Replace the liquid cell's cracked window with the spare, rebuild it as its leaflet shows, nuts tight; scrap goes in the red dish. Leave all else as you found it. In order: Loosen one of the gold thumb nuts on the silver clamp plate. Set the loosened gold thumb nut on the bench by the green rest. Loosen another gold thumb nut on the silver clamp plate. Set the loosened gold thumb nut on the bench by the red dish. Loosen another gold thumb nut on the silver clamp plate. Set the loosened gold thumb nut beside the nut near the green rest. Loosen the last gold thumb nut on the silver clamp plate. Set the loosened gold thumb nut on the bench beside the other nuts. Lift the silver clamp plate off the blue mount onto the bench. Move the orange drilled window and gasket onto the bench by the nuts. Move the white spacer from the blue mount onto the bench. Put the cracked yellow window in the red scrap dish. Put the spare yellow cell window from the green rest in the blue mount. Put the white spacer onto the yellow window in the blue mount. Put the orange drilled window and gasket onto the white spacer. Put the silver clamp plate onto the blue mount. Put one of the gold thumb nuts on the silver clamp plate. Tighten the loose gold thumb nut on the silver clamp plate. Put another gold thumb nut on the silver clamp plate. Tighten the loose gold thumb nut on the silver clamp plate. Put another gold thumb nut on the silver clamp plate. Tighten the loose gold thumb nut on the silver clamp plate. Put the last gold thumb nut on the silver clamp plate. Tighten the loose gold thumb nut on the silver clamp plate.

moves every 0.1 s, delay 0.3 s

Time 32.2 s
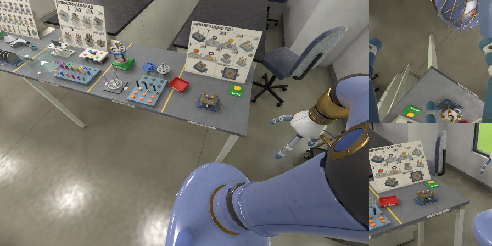C558 R597622308501600500402501519142t500418647i571541647m429541647e544528256

hold
B503502500
B511506500
B522511500
B530515500
B536518500
B538519500
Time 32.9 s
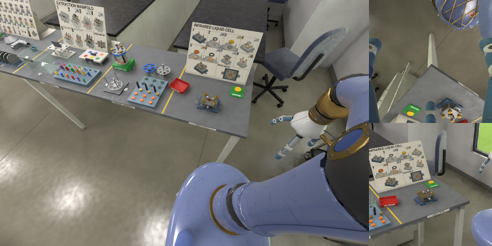C558 R597622309501600500402501519142t500418647i571541647m429541647e544528255

B536518500
B531515501
B524512501
B514507500
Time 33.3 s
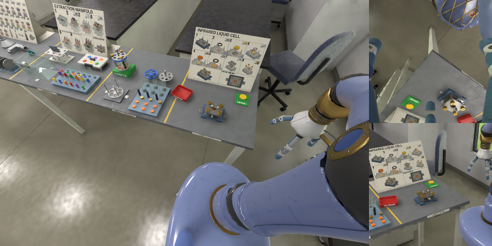C558 R597622308501600500402501519142t500418647i571541647m429541647e545528253

hold
hold
hold
hold
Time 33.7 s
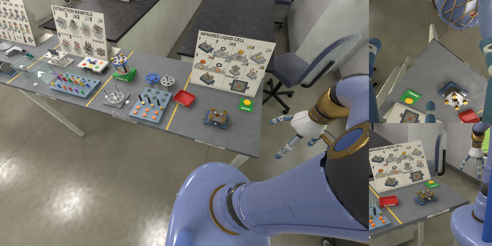C558 R597622308501600500402501519142t500418647i571541647m429541647e544528255

hold
hold
R488503511500511500500t500505500i495497500m505497500
R475506522500523500500t500511500i491495500m509495500
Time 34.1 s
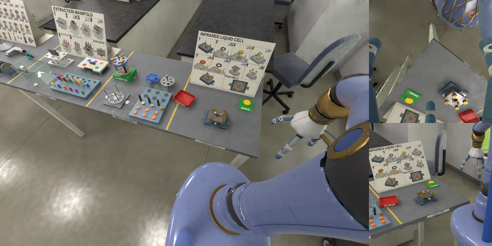C558 R597622308501600500402501519142t500418647i571541647m429541647e544528256

R467508530500530500500t500512500i490494500m510494500
R463508534500534500500t500510499i491495499m509495499
R461509535500535501500t500507500i491495500m509495500
R460509535501536501500t500505500i490495500m510495500
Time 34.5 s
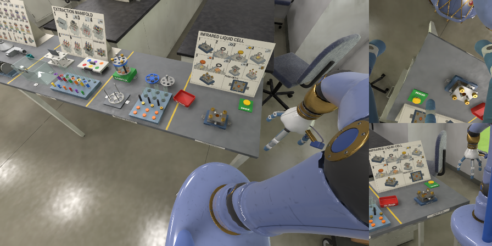C558 R590624315501600500409501541132t500426647i564537647m436537647e544528257

R460509536501536501500t500505500i490494500m510494500
R460509536501536501500t500506500i490494500m510494500
R461510536500536501500t500507500i490494500m510494500
R461509536500536500500t500508500i490494500m510494500
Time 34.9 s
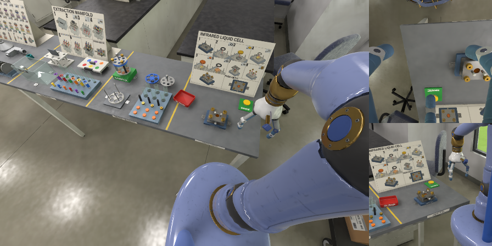C558 R573628331501600499443501582108t500435647i553531647m447531647e547528263

R460509536501537500500t500509500i490494500m510494500
R461509535501536501500t500509500i490494500m510494500
R464509533501533501500t500509500i489494500m511494500
R469508528501528500500t500509500i489494500m511494500
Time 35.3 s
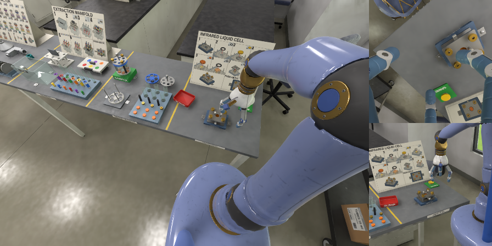C558 R556632347501600499496501600084t500444647i541524647m459524647e551530275

R482504516501516500500t500512500i489494500m511494500
R494501506t500512500i489494500m511494500
R500500501501501501500t500512500i489494500m511493500
Rt500513500i489493500m511493500
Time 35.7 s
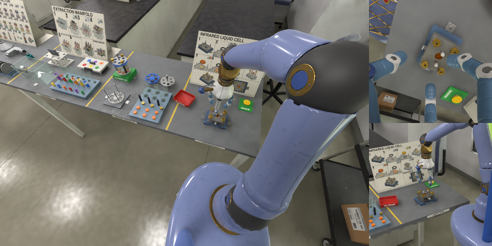C558 R541636360501600499540500592058t500456647i529517647m471517647e551535288

Rt500512500i489493500m511493500
Rt500513500i494497500m506497500
Rt500513500i494497499m505497499
Rt500512500
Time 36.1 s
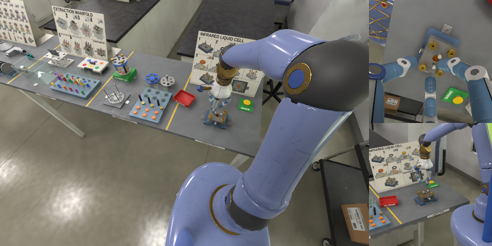C558 R541636360500600500542500591028t500471647i516509647m484509647e550535290

Rt500508496i487492493m513492493
Rt500502500i499499500m501499500
R503501501500509500500t500505498i495497497m505497497
R508506503500530500500t500514494i485492490m515493490
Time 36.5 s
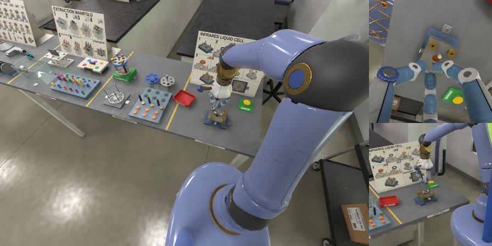C558 R541636360500600500542500591008t500487647i509506647m490506647e550535290

R511510504499547499500t500501501i502502501m498502501
R513512505499554499500
R513512505500555500500
R514511505500554500500e501504508
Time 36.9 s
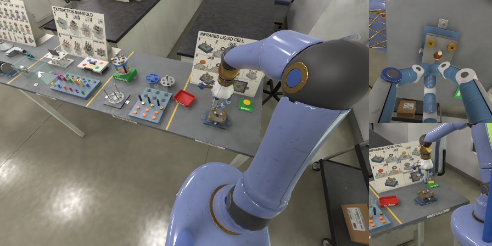C558 R543638361500600500568500574000t500492645i506502644m494502644e550535291

R514511505500555499500e500504509
R513512506500555499500e497504509
R513512505500554499500e496505509
R513511505500554499500
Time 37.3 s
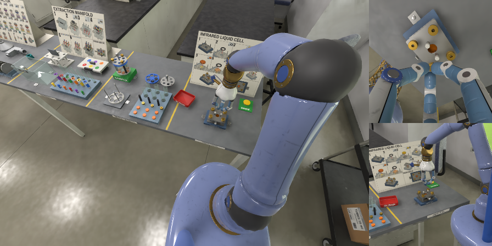C558 R549643364499600499600500499005t500490647i509505646m491505646e550537295

R513511505500554499500
R513511505500553499500
R511509504500544499500
R505505502500524500500
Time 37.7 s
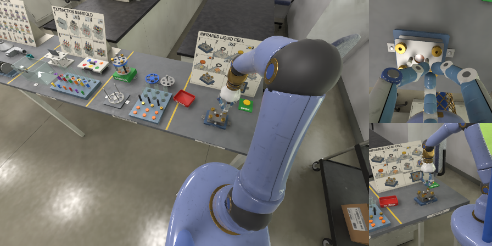C558 R555648366500600500566500425005t500490647i509505646m491505646e548540299

hold
hold
hold
R500501501
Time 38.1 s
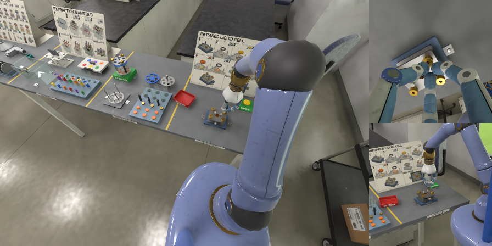C558 R559652367500600500519500402005t500490647i509505646m491505646e546542303

R499503501
R498505501
R498506501
R499505501
R500505500
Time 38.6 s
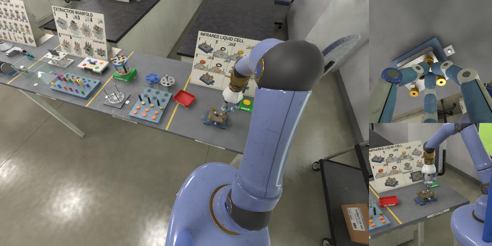C558 R558652368500600500520500402005t500490647i509505646m491505646e546542303

R501505500
R501505500
R500504500
R500505500
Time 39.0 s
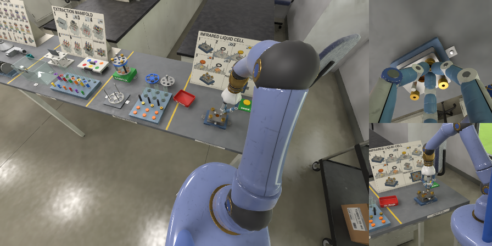C558 R558655368500600500520500402005t500490647i509505646m491505646e546543305

hold
Rm499501502
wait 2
R500504500500476499500t500499500
R500504500501451500500
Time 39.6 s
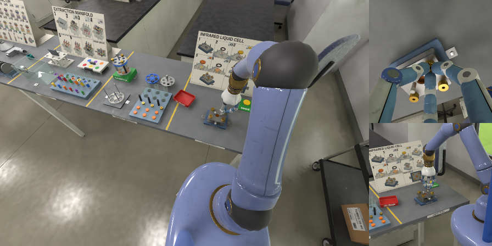C558 R558656368500600500520500402005t500490647i509505646m491505646e546544305

R501504500501443500500m498502503
R501503501500442500500m498503503
R500503500500442500500m499502501e518502500
R500503500500442501500
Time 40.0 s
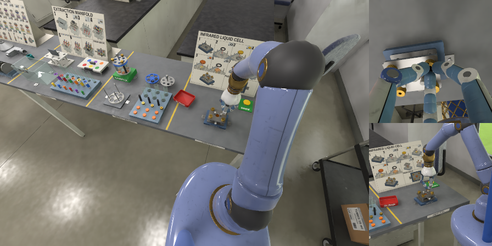C558 R558656368500600500562500422005t500489646i509506646m492504646e548543305

R499503500500441501500m498502501
R499503500500441501500i501498500
R499503499500441501500t500499501i501497500m498502501
R499503499500442501500i501496500
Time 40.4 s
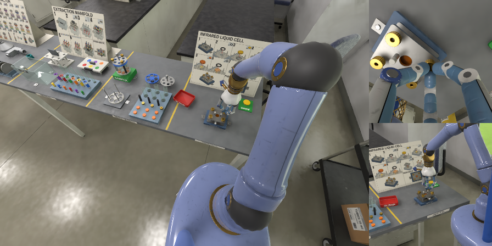C558 R558656368500600500600500498005t500490646i509507646m491505647e555544304

R499503499500442500500i501495500m498502501
R499503499500442500500
R499503499500441501500i502494500e520506500
R500503499500441501500
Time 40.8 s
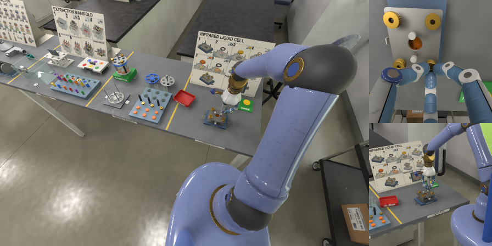C558 R558656368500600501564499577006t500490646i509508646m491505647e561544304

R500503499500442501500
R500502499500442500500
R500502499500442500500t500498501m500502501
R500503499500442500500e521510501
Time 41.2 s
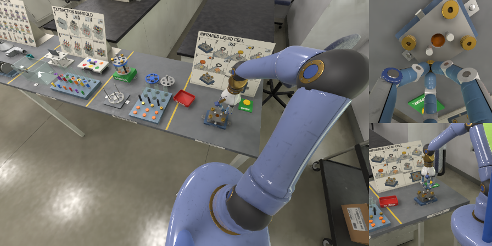C558 R558656368500600501481499598006t500490647i510505647m490506647e568546303

R500502499500441500500i499499500m501502500
R500502499500441500500
R499502499500442500500i499500500m502502500
R500502499500442500500t500500499i499501500
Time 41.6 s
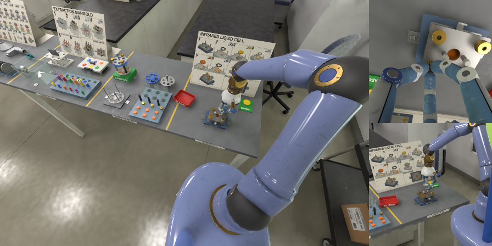C558 R558656368500600501412500548007t500489647i510503647m489505647e575549302

R500502499500441500500t500501499i499502500m502502500
R500502500500441500500m502501500e521516501
R500502500500442500500t500501500
R500501500500446500500t500501500i500501501m502500500
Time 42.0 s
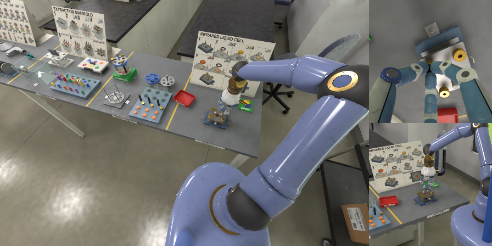C558 R558656368500600501408501462006t500488647i509504647m490506647e583553302

R500497500500466500500
R501493500500492501500m501499500
R500494500500523500500m499499500
R500498499500547500500i500500499e487487498
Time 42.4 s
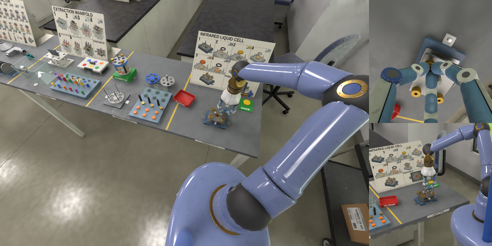C558 R558656368501600500464500407005t500489646i509505647m492507647e591559302

R499500500499556500500
R500500500499557500500
R500499500500557500500
R500499500500558499500
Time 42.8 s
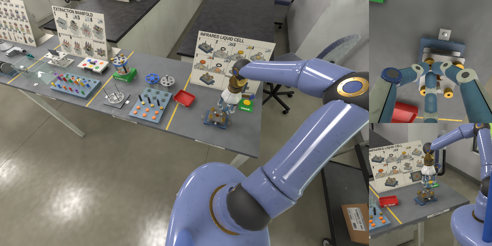C558 R558654368500600500428500431005t500490647i509505647m491506647e589557301

R501500500499558500500e484491501
R500500500499557500500
R501500500499558500500
R500500500499558500500
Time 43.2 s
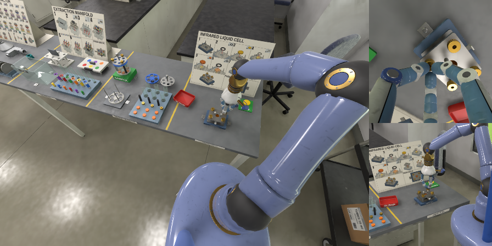C558 R558654368500600501401500512005t500490647i509505646m491506647e580550301

R500500500499557500500
R500500500500557499500e485495500
R500499500500558499500
R500499500499558500500
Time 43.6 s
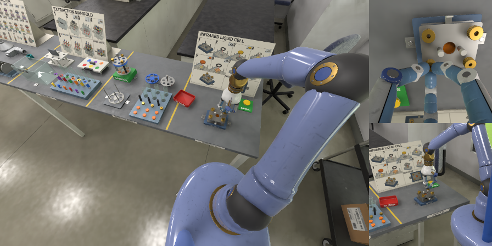C558 R558654368500600500447500585005t500490647i509505646m491506647e573547302

R500500500499557500500
R500501500500557500500
R501500500500557499500
R500499500500558499500
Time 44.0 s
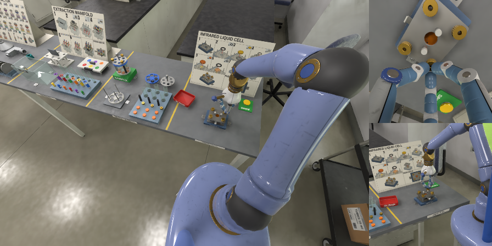C558 R558654368500600500532500595005t500490647i509505646m491506647e566545302

R500500500500558500500e489498501
R500500499500558500500
R500500500499557500500
R500499500499557500500
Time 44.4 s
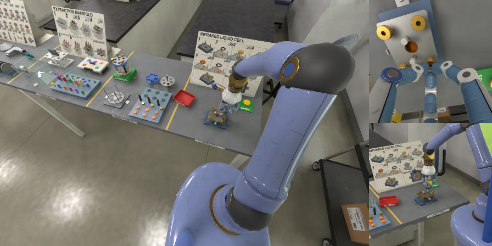C558 R558654368500600500594500535005t500490647i509505646m491506647e558543303

R500500500500557499500
R500500500500557499500
R500500500500558500500
R500501500500554500500e491501501
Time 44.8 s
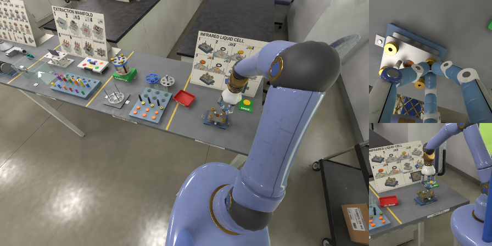C558 R558654368500600500587500450005t500490647i509505646m491506647e553543303

R500504499499533499500
R501508499
R500506500500501500500
R500503500
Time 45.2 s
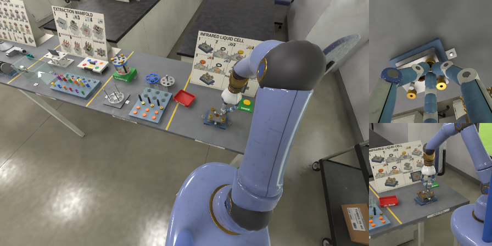C558 R558654368500600501523501403005t500490647i509505646m491506647e548543304

hold
hold
R500503500500475500500
R500503500500450500500t500499501m499499500
R500503500500442500500i501500501
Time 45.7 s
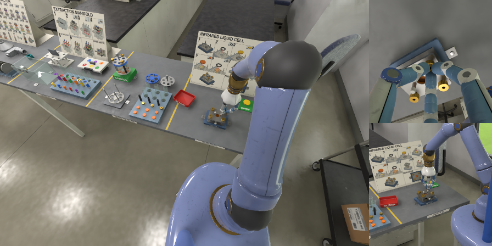C558 R558656368500600500519500402005t500490646i509506646m491506647e547543305

R499503500500441500500
R499503499500441501500i501499501
R499503499500441501500
R499503499500441501500i501499500e518502500
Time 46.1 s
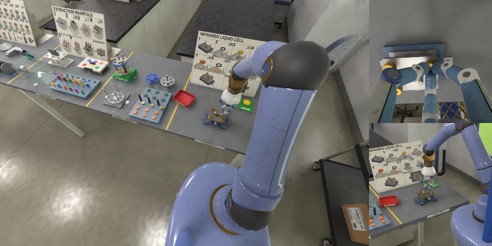C558 R558656368501600500570500429005t500490646i509506646m491506647e550543304

R499503499500441500500
R499503499500441500500t500498501
R499503499500441501500i501498500m501500500
R500503499499441501500t500497501i502497500
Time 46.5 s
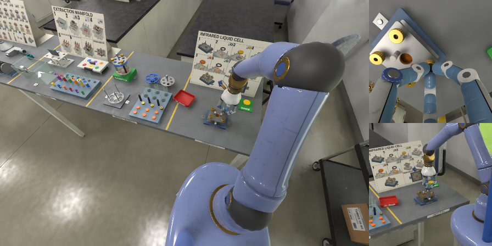C558 R558656368500600501600500509005t500490647i509507647m490505647e557544304

R500503499500441500500m501500500
R499503499500441500500e520506499
R499502498500441501500t500497501i501497500
R500502499500441501500m501501500
